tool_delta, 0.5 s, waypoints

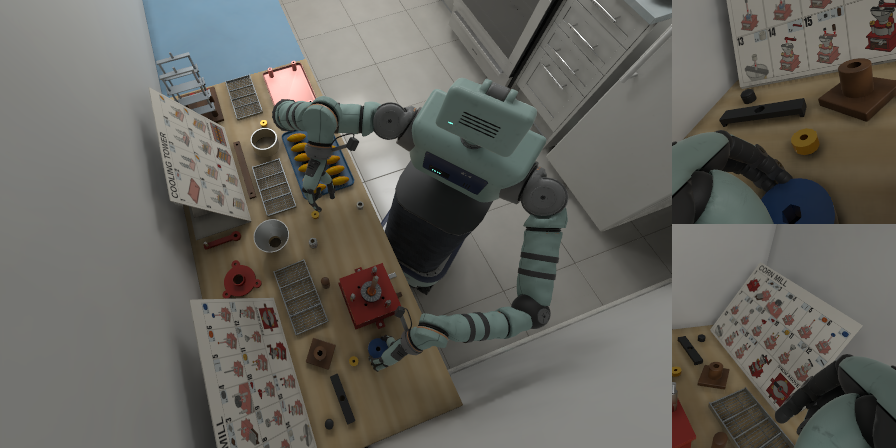R -48 752 375, 32 89 -32, -67 -2 -74, 21, tips 12 16 105, 12 63 106, 5 36 62. L 91 1031 44, -35 91 23, 54 0 84, 51, tips 13 -8 105, 17 -71 105, 3 -72 105. Base. Camera 1047, -3 92 39, 100 3 0

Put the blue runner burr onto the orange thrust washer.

R500500500500500500501t500499500m500500499 L616547351490500520485t502477496i500515498m500509498 B500500500
